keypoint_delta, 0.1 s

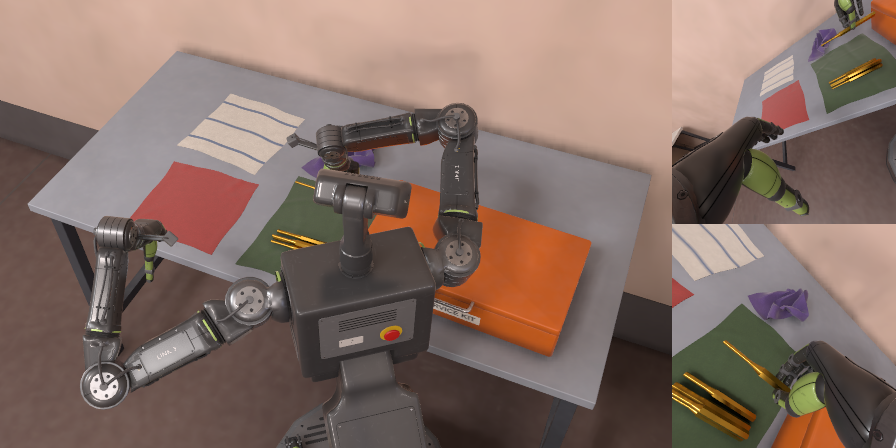R -36 1417 1399, -9 96 -25, 32 27 91, 11, tips 15 33 124, 21 59 125, 5 59 125, -13 55 121, -28 56 109. L -434 1331 1116, 0 100 0, -12 0 -99, 96, tips 15 12 123, 21 -106 124, 4 -106 125, -13 -107 122, -28 -104 102. Base. Camera 1562, -2 74 67, 100 2 0

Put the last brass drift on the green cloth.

R473519478502500503495495483t500519493i499487495m499497498r500497499l500500500 L500500500500500500500500500 B500500500
